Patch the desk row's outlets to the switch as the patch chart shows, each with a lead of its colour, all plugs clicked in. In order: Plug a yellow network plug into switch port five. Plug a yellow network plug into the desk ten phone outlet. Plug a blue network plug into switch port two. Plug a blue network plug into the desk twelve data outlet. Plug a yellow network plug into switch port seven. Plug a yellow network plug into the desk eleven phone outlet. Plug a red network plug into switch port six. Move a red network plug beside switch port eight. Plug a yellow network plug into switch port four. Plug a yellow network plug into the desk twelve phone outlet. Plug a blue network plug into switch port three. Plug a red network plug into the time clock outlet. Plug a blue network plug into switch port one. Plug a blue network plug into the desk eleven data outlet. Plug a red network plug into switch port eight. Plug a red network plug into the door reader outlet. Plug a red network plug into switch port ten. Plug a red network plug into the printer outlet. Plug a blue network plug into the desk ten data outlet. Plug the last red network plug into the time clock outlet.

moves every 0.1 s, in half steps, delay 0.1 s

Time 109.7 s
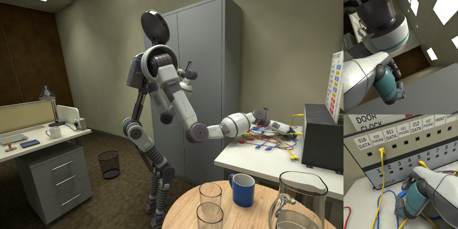C515 R687621515566570529540499408015t524534633i525586636m509554593e531595489 L498497654476482595597500524007t524461633i526422636m509446593e482604631

R511502495t500499499i500497499
R511502495t501506497i502490496m500500497
Rt502514494i503483493m500499496
Rt502518493i503482492m500500496
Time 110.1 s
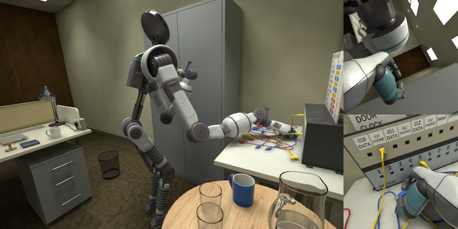C515 R688621515566570528540500408007t525538632i527579633m509553590e533595489 L498497654476482595597500524007t524461633i526422636m509446593e482604631

Ri503485494m500500496
Rt501513495m500500496
Rt501510496i502488495m500500496
Rt501509497i501489496m500500496
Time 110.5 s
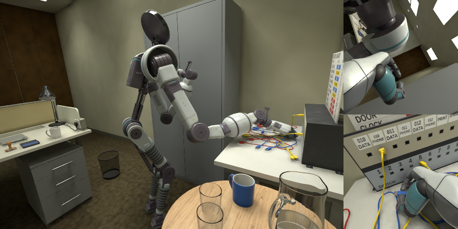C515 R688621514566570529540500408000t525545631i528575633m509553585e533595489 L498497654476482595597500524007t524461633i526422636m509446593e482604631

Rt500506498i500491497m500500496
Rt501504499i501493498m500500497
Rt501502499i501495499m500501497
Rt500502499
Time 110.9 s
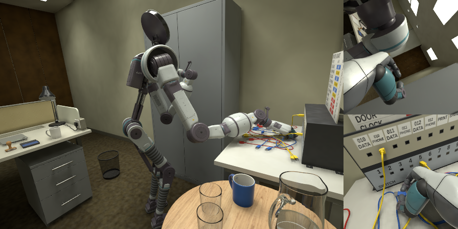C515 R688621514566570529540500408000t525544632i527574634m509554581e533595489 L498497654476482595597500524007t524461633i526422636m509446593e482604631

Rt500502500i500497500m500502498
R498504499t500501500i500498500m500501500
R496506499t500501500i500499500m500500503
R496508499t501505499i501495498m500499505
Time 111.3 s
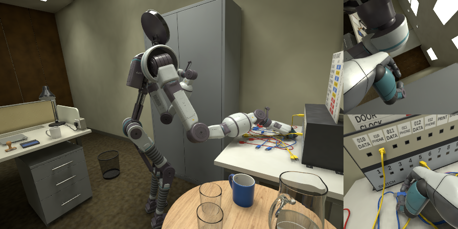C515 R688621514566570529540500408002t524542633i527574636m509555580e532595489 L498497654476482595597500524007t524461633i526422636m509446593e482604631

Rt501511495i502489494
Rt502518491i503483490m500501501
Rt503519490i504481489m500502498
Rm500501498
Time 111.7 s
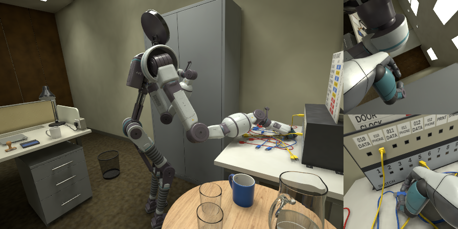C515 R688621515566570528540499408000t524544633i527574635m509555582e532595489 L498497654476482595597500524007t524461633i526422636m509446593e482604631

Rm500501498
Rm500501498
Rt502519490
hold
R500498500503502500500e501498498
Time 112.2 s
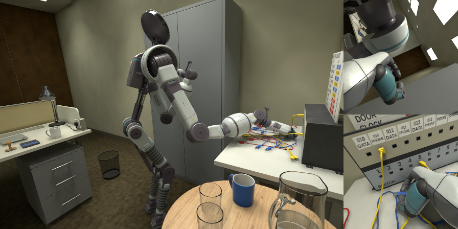C515 R688621514566570528540499408000t524544633i527574635m508556579e532595489 L498497654476482595597500524007t524461633i526422636m509446593e482604631

R499480502502508501500e507498505
R497462505500518503500e514502529
R496456509499536504500e527506565
R495460514498548506500e541504592
